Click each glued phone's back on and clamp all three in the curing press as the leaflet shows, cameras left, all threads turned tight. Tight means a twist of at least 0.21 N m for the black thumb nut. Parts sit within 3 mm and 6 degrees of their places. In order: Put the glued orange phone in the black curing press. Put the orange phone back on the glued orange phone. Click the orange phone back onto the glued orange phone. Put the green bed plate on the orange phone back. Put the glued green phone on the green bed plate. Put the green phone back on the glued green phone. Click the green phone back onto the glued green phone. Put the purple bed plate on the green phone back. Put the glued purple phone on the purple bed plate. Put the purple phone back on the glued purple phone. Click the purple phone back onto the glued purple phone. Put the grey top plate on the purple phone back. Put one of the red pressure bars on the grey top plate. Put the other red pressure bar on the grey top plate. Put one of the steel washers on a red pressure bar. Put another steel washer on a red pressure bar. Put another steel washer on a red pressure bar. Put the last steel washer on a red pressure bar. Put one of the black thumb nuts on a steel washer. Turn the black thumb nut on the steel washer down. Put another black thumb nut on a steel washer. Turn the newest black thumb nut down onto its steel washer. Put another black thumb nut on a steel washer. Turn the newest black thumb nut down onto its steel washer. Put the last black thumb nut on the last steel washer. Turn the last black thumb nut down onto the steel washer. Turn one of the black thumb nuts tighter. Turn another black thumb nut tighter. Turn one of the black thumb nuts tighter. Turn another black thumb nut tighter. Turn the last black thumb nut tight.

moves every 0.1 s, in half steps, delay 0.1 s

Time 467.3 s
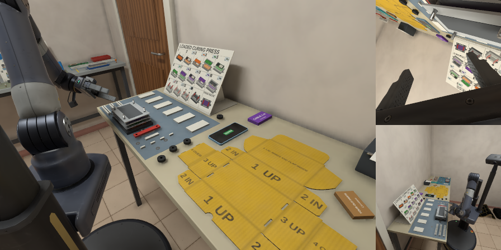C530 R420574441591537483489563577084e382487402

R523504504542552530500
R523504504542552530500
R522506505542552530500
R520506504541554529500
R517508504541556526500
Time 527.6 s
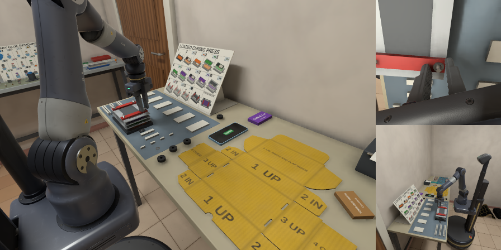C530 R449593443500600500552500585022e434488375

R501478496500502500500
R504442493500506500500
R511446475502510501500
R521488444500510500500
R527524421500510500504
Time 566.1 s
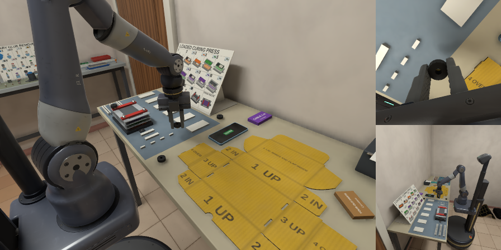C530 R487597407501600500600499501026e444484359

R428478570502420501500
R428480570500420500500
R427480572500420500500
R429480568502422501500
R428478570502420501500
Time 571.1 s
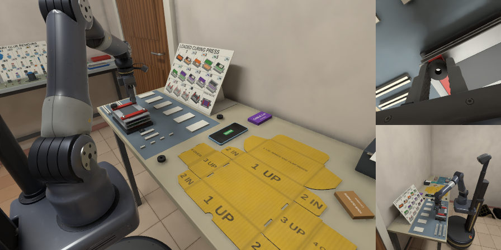C530 R431592467500600500533500405026e428497391

R497500500500616500500
R497500500500618500500
R499500502500616500500
R500500500500616500500
R500500500502610501500
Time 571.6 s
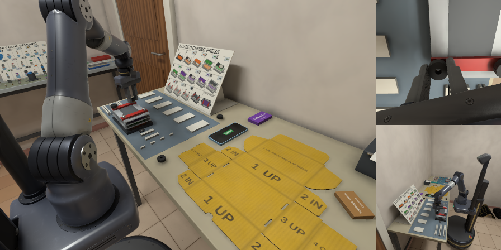C530 R431592467500600500439500421026e428497391

R500500500502568501500
R498500499500526500500
hold
hold
R497500500500502500510
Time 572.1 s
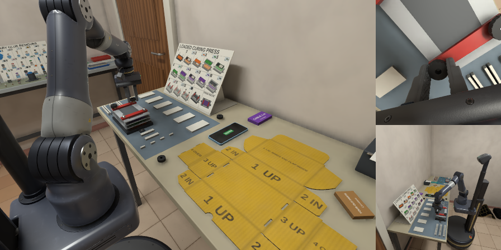C530 R431592467501600500404501472026e428497391

R497500500500500500507
R500500500500500500500
R503498497
R501498496502492501500
R500496497500452500500
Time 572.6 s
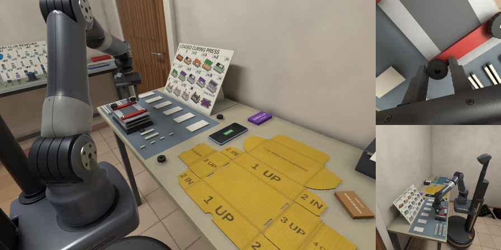C530 R431593467501600500404501471033e428497392

R501496498500410500500
R500496497500390500500
R501496496500384500500
R500496497500384500500
R501496498500384500500
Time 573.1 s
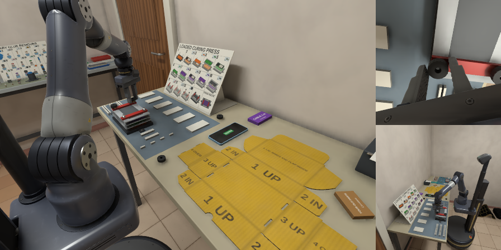C530 R431592467500600500461500408033e428497391

R501496498500384500500
R503496497500384500500
R500498497500382500500
R500498497500386500500
R501498498500384500500
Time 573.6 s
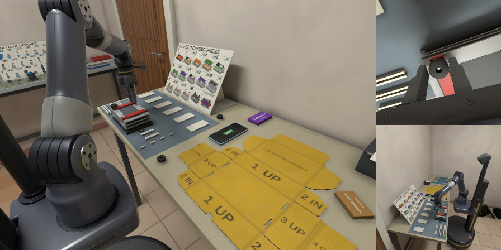C530 R431592467501600500564500423033e428497391

R501498498500384500500
R501498498500384500500
R500498497500384500500
R500498497500384500500
R500500497500382500500
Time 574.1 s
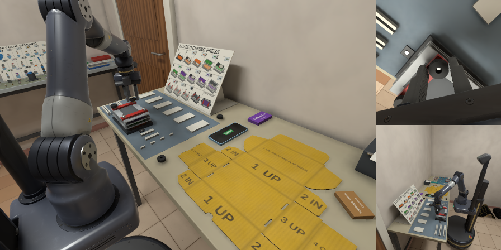C530 R431591467500600500598500521033e428497391

R501500498500384500500
R501498498500386500500
R500498500500384500500
R498498499500384500500
R500500497500386500500
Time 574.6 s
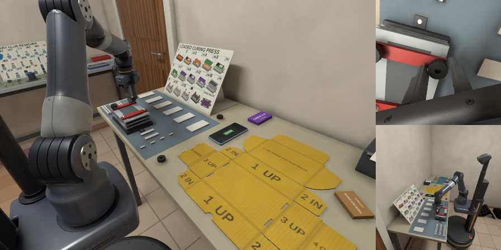C530 R431591467500600500527500596033e428497391

R500498497500384500500
R501498498500384500500
R501498498500386500500
R500500497500384500500
R500498497502392501493
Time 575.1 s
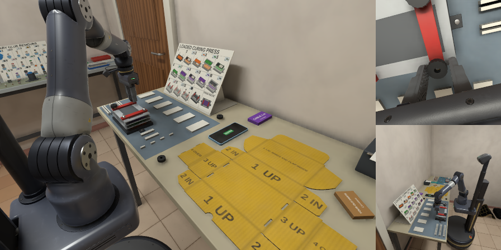C530 R431591467501600500427501569033e428497391

R500498497502432501500
hold
R498500499501496498493
hold
hold
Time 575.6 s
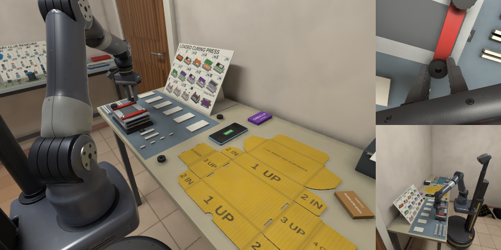C530 R431591467501600500406501533027e428497391

R498500499500510500500
R500500500500550500500
R500500500500592500500
R500500500500614500500
R500500500500620500500
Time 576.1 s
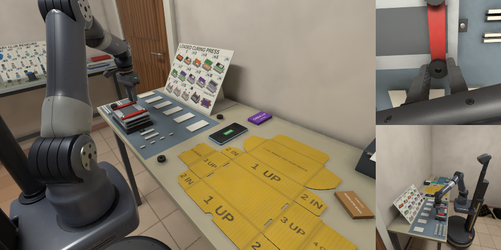C530 R431591467501600500430500571026e428497391

R500500500500618500500
R500500500500618500500
R500500500500616500500
R500500500500620500500
R500500500502620501500
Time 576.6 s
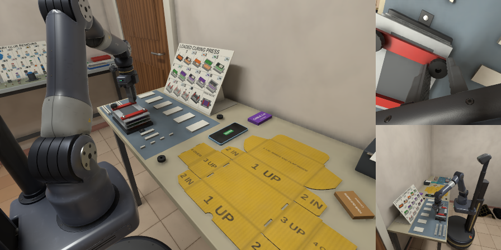C530 R431591467501600500531500595026e428497391

R500500500502618501500
R500500500500618500500
R500500500500620500500
R498500499500620500500
R498500499502618501500
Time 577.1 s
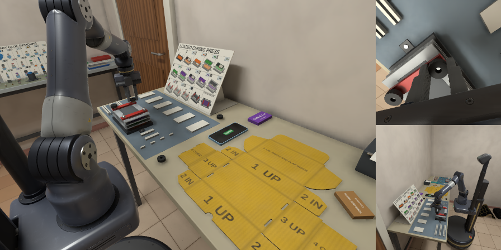C530 R431591467500600500596500527026e428497391

R498500499501618498500
R498500499500618500500
R498500499502616501500
R498500499502618501500
R498500499502618501500
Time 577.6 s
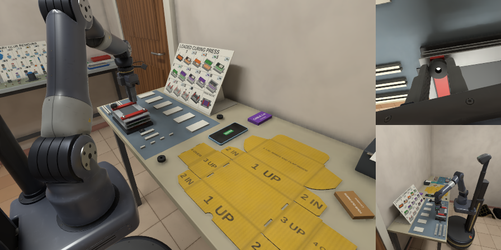C530 R431592467500600500561500421026e428497391

R498500499500620500500
R498500499500620500500
R498500499501616498500
R498500499501618498500
R498500499502616501500
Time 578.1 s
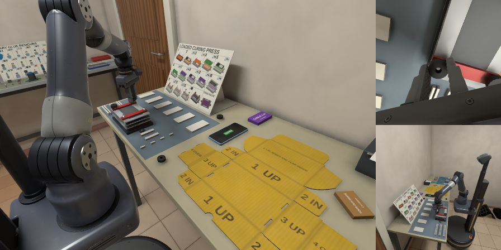C530 R431592467501600500458500409026e428497391

R498500499502618501500
R498500499503612500500
R498500499501570498500
R498498499500526500500
hold
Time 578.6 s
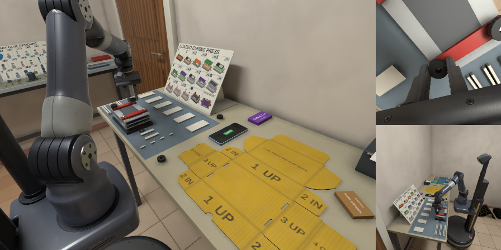C530 R431592467501600500404501471026e428497391

hold
R498498499500500500510
R498498499500500500506
hold
hold
